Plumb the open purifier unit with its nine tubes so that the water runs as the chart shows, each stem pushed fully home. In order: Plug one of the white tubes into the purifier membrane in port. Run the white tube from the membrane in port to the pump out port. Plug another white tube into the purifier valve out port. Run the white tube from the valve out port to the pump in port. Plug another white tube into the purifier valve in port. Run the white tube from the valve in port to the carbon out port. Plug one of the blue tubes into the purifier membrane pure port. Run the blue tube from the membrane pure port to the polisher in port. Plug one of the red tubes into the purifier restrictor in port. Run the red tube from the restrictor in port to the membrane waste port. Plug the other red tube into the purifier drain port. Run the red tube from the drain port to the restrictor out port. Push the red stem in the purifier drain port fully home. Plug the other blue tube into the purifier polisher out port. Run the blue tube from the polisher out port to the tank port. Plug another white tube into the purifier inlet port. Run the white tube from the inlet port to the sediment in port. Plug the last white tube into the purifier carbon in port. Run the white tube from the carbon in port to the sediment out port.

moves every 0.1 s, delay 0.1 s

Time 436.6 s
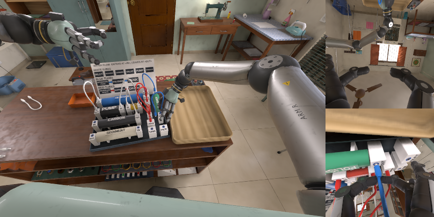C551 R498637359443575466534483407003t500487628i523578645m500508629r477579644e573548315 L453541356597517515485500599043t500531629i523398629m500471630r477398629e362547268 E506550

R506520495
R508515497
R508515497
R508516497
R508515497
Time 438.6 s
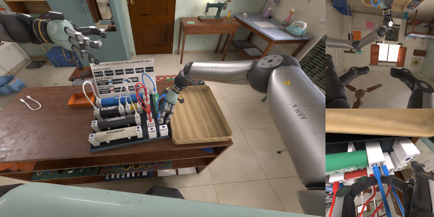C551 R497637357444575465533481408000t500489629i523578645m500503630r477578645e573547314 L453541355597517515485500599043t500531629i523398629m500471630r477398629e362547267 E506550

hold
hold
Rt500510494i500501500m500488491
Rt500505496i500507497m500494495r500506497
Rt500496499i500517491m500507499r500514492
Rt500489501i500519489m500515501r500523485
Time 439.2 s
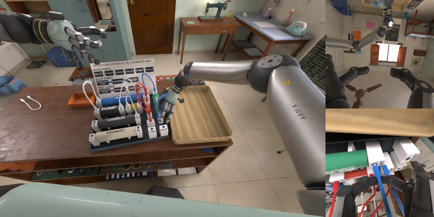C551 R498637357444575465533481408000t500489629i523584642m500504630r477583643e573547314 L453541355597517515485500599043t500531629i523398629m500471630r477398629e362547267 E506550

Rt500488501i500517488m500517501r500519487
Rt500489501r500513490
Rt500494499i500507494m500506500
Rt500499499m500501500
hold
